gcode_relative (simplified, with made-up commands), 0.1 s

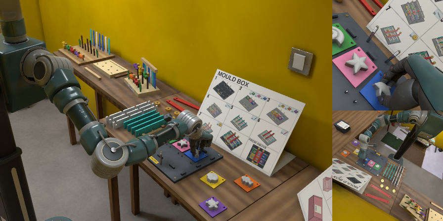R 424 -510 34, 1 2 -100, 100 2 1, 16, tips 15 29 125, 24 59 126, 6 60 126, -10 43 55, -22 42 50. Base. Camera -521 -1031 833, 71 50 -50, 59 -81 2

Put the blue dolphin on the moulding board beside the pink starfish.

G91 G1 X0.0 Y0.0 Z0.0 A0.0 B0.0 C0.0 S16.2
M100 (thumb) 0.0 -1.2 1.1
M100 (index) 1.0 1.2 0.1
M100 (middle) 0.1 2.1 0.1
